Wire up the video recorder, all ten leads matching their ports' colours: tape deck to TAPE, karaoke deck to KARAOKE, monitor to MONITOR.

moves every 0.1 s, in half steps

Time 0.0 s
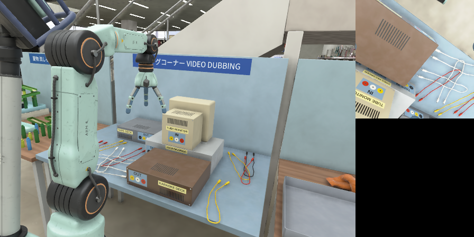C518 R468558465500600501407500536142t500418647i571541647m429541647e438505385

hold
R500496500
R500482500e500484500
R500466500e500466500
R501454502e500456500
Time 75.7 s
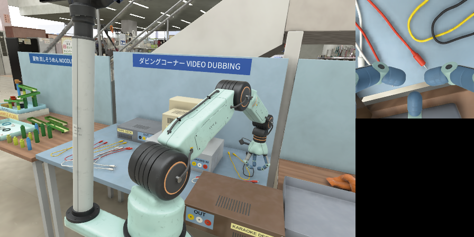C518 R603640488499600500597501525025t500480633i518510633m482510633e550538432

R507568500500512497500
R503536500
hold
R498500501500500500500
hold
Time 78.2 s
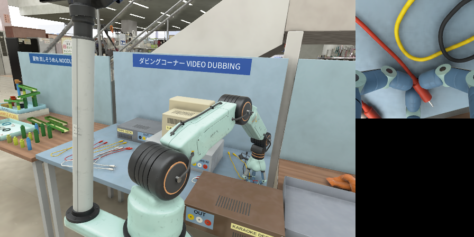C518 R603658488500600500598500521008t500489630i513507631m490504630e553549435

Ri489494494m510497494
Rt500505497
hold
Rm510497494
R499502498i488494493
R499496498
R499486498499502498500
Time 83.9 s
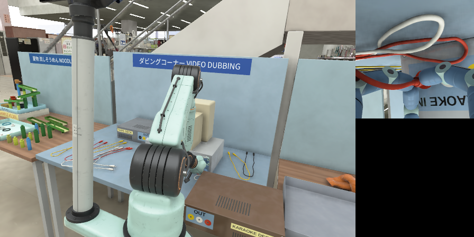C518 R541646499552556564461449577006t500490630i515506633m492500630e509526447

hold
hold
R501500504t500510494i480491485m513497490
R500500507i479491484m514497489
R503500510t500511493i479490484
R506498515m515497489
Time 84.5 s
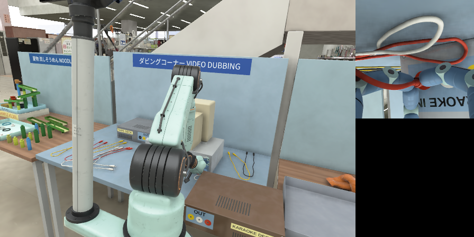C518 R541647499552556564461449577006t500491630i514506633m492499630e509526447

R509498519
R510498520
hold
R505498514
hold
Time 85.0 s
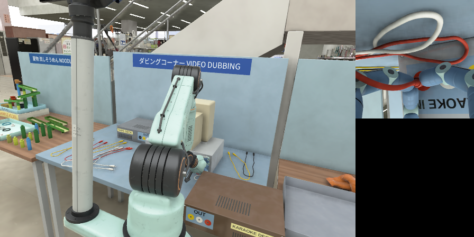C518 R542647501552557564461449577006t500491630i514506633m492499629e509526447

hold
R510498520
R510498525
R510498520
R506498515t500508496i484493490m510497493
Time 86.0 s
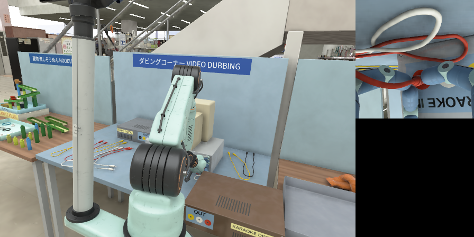C518 R542646501552556564461449577014t500485630i518508633m489501629e509526447

R497486492498502501500i503504500m493508503
R499476491494508502500t500496502i500502500m495507503
R501466492489516505500m497505502
R497464490487524512500
R493462490487530517500i499500500m499502500
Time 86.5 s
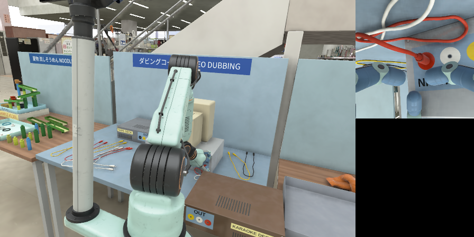C518 R541639498557564552475453585025t500480633i519510633m482509633e506517442

R487464489490532524500
R487468489494534532500
R489472491496532535500
R491476494499526533500
R496486498501516522500
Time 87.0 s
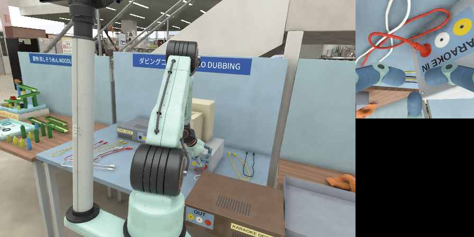C518 R538631495547581535512455589025t500480633i518511633m482510633e504506432

R500494500
R500500500
hold
R503498498
R514488492500506503500
R531478488500514507500
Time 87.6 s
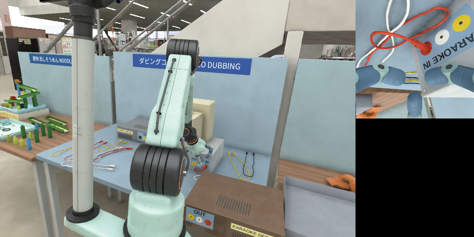C518 R539630494546582533515456588025t500480633i518511633m482510633e505504430

R553476478502526513500
R569482469500534517500
R575494467500538520500
R572506470501540522500
R569512469501542522500
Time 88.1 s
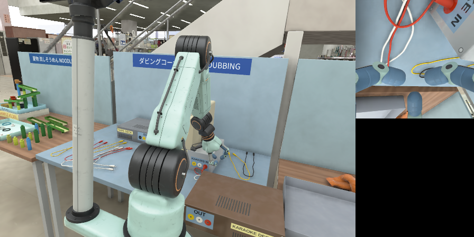C518 R556628487541589521548460578025t500480633i518511633m482510633e514502425

R565512470500540520500
R565512470500542520500
R568512470499544523500
R574514469500546524500
R575516467500548524500
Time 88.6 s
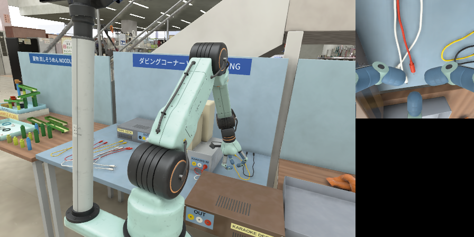C518 R575631478526596507582474552025t500480633i518511633m482510633e526507425

R578520465500550524500
R580528464502550526500
R576548465500548524500
R565564470501542522500
R540566481499530516500
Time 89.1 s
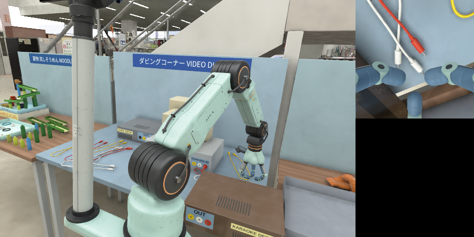C518 R594642469504600500599496510025t500480633i518511633m482510633e545522425

R517554493500518510500
R503530498
R499510498502502499500
hold
hold
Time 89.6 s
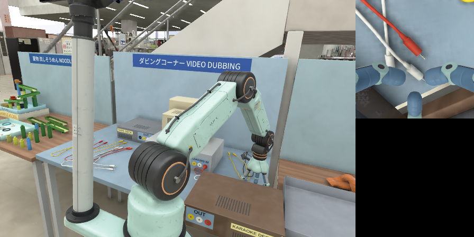C518 R596649468500600500600500502025t500480633i518511633m482510633e549528426

R498514497498506501500
R496528491498512501500t500503499i496498498m504498498
R497530492500510500500t500501500i499500500m501500500
R498526497t500503499i496498498m504498498
R500518500t500500501i500500501m499500501
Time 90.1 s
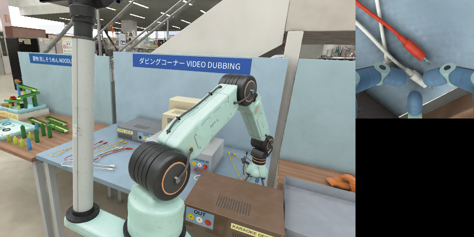C518 R596655467500600500600500496021t500482632i516510632m484509632e551531427

R500512500m499500501
R500506500t500499501
Rt500499500
Rt500498500
Rt500504501i496497500m504498500
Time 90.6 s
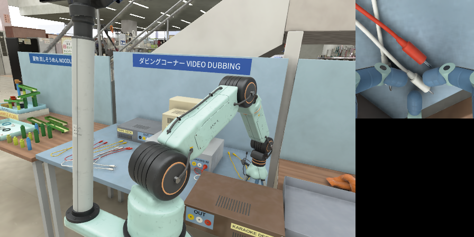C518 R596657467500600500600500496021t500482632i516510633m484509633e551532427

Rt500504501
R500504500t500504501i495497500m504498500
Rt500504500i495497500m504497500
Rt500500499i499499499m501500500
Rt500503497i495497495m505498496
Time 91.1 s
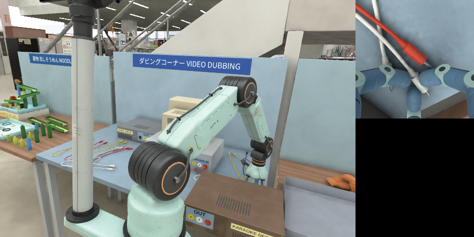C518 R596657467499600500600501496012t500486633i512507634m487506633e551532427

Rt500505496i490494492m509497493
Rt500508495i487493490m512495491
Rt500506496m511497493
Rt500505497i487491489m508500496
Rt500504498i489490489m504500498
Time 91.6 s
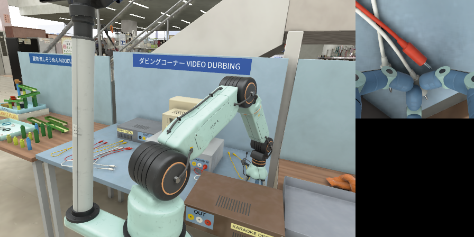C518 R596657467500600500600500496003t500489629i509508632m495502627e551532427

Rt500504499i490490491m504498498
Rt500503500i496498499m502500501
R500500500t500500502i500501502m499502503
R500488500t500496503i499501504m500501505
R504478505
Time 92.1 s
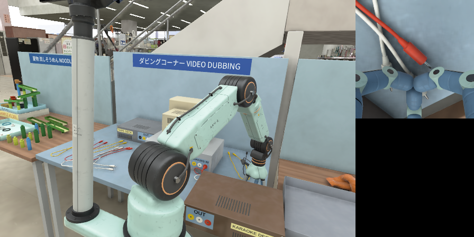C518 R596656467500600500600500496002t500489631i507503631m493503630e551531427

R511480522500494500500i497499502m502499502
R519490540500486500500t500501500i499500499m501500500
R525500551500484500500t500506497i494497495m505498495
R525502551500486500500t500505500i497499499m504499499
R514502532500490500500t500504501i497499500
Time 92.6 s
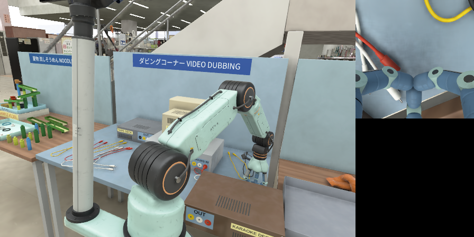C518 R601653477500600500600500506000t500490631i506503632m494503632e552537430

Rt500504501m503499501
R500500500t500505500
R500500500500500500500t500502498i496498497m504498497
R508510514500496500500t500503497i494497496m505497496
R516524533502490499500i494496496
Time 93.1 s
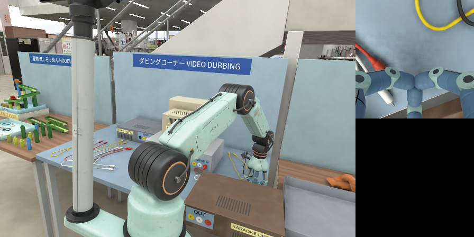C518 R601653479500600500600500508000t500492633i507504634m494503634e552540431

R515524531502490499500t500501498i497498497m503499497
Rt500495499i504502498m495503498
Rt500489500i511506499m489506499
R500498500500500500500t500489500i511507499m488507500
R500500500i508505500m492505501
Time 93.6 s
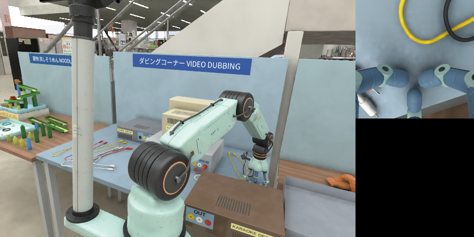C518 R604657483500600500599500514013t500484633i512506632m488507632e553546433

hold
hold
hold
R500488500
R501474502
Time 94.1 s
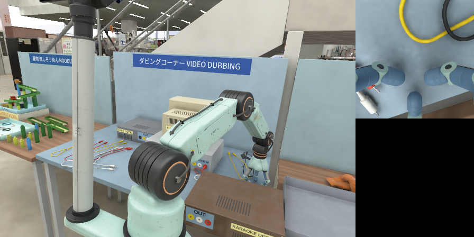C518 R604655484500600500599500514025t500479632i518510632m482510633e553545433

R504466505500494500500
R508468507500484500500
R508478507500484500500
R502492503
hold
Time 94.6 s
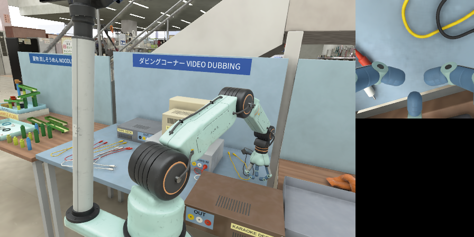C518 R605649485500600500597500522025t500479632i518510632m482510633e552542432

hold
R489506485500498500500
R479510471
R475508466500496500500
R475508466500496500500
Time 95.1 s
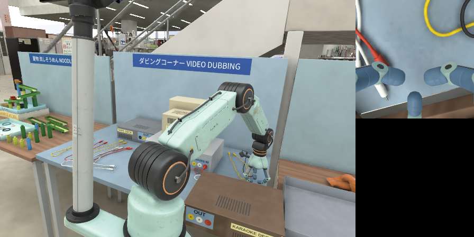C518 R601651479500600500597500525025t500479632i518510632m482510633e551538431

R475510466500496500500
R476512468
R485516479500498500500
R494524492
R501520504
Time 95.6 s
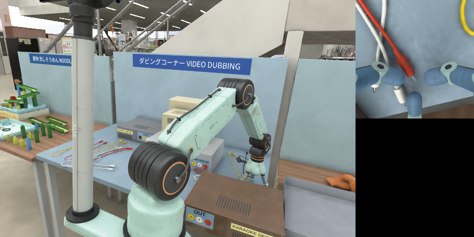C518 R597656474500600500596500526025t500479632i518510632m482510633e550534429

R505512514
R510506530
R513502545
R516502553
R515500551
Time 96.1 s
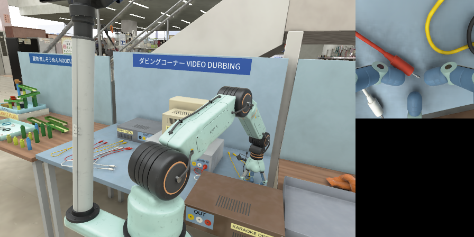C518 R600657484500600500596500527025t500479632i518510632m482510633e551542433

R509488526500500500500
R505474489
R502476449
R503486419
R502496407
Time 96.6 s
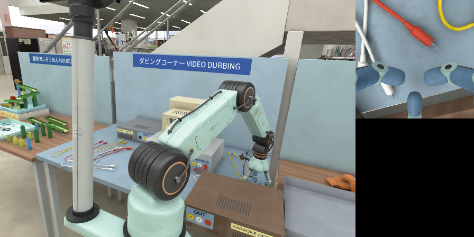C518 R601653476500600500596500526025t500479632i518510632m482510633e552536430

R502504412
R500516446
R500522483
R503520508
R510510520
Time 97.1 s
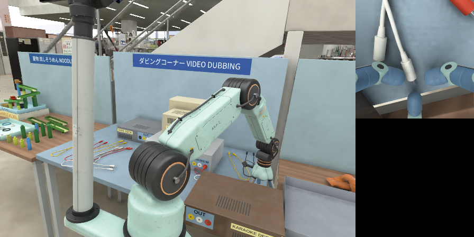C518 R601656465500600500596500526025t500479632i518510632m482510633e554533425

R513504528
R512502533
R513500535
R512500531
R507488517
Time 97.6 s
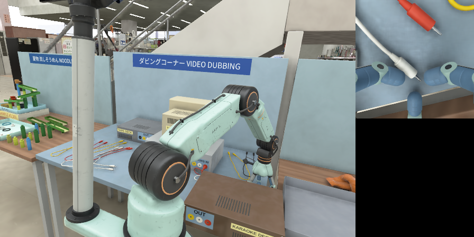C518 R605656473500600500596500526025t500479632i518510632m482510633e554540429

R501478504
R491474504500506500500
R483480510500512500500
R479480515500514500500
R481482514500512500500
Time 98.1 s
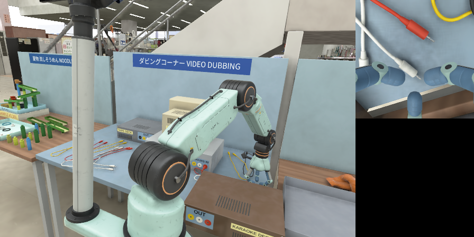C518 R601650476500600500598500518025t500479632i518510632m482510633e552535429

R489490508500508500500
hold
R500500500
hold
R499502498500498500500
R490516490500488500500
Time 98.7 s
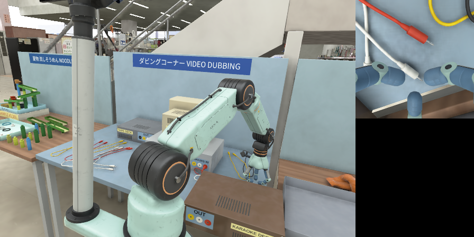C518 R600650476500600500599500517025t500479632i518510632m482510633e551534429

R481528484501480502500
R486532488501484502500
R496532495500494500500
R499526498
R498518501
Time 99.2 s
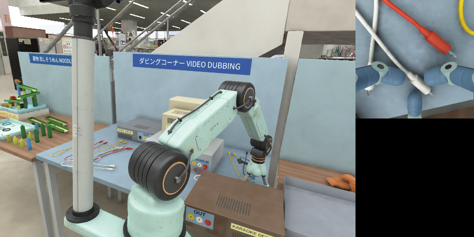C518 R598657474500600500596500527025t500479632i518510632m482510633e552537430

R500510500
hold
R500504500t500505501i496498501m504498501
hold
Rt500505500
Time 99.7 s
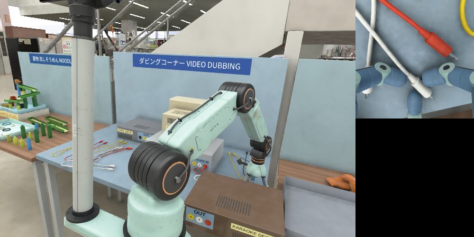C518 R598658474500600500596500527018t500483633i515509632m485509632e552537430

Rt500504500i496498500m504498500
Rt500504500i499500500m504498500
Rt500499500m501500500
Rt500503498i494497497m505497497
Rt500506496i490494494m509495494
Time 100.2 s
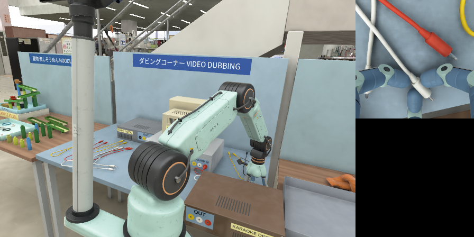C518 R598658474500600500596500527013t500486632i514508632m488507632e552537430

Rt500508495i487493492m512493492
hold
hold
R499494498t500506496
R498484497
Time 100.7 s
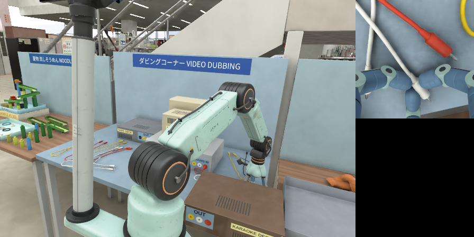C518 R598658474500600500596500527009t500488631i512507631m489504631e552537430

R497464500499498498500
R494446502498494497500i488493492
R480426507499486491500
R463416510498478487500
R437420516496472481500t500506496
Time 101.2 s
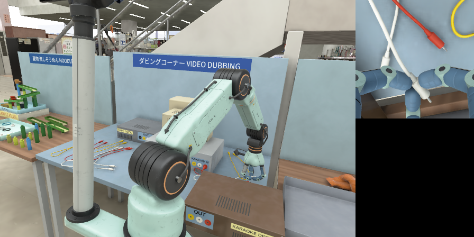C518 R593642475506600500593494536008t500488631i512506631m489504631e544524428

R417438521495468479500
R403458526493464478500
R398476527493464478500
R397486526495464476500
R397490526495464476500
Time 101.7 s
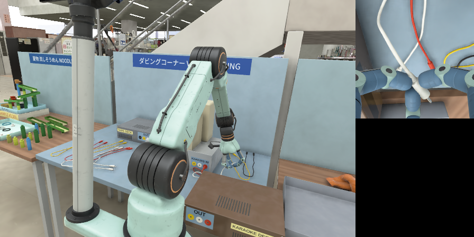C518 R569631481528596501574478564008t500488631i512506632m489504631e523509428

R397492526495462476500
R400494526495462476500
R400500526496462478500
R399510524495464479500
R406532524496466478500
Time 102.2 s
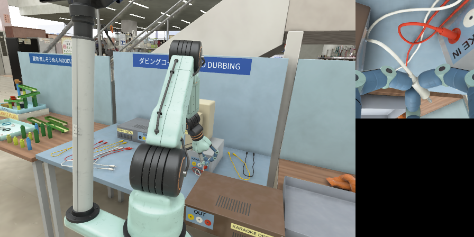C518 R541631488547588510541468586008t500488631i512506632m489504631e505506432

R421556521496468478500
R447570522497472482500
R472570526498478487500
R494560526499484491500
R507546527498490494500
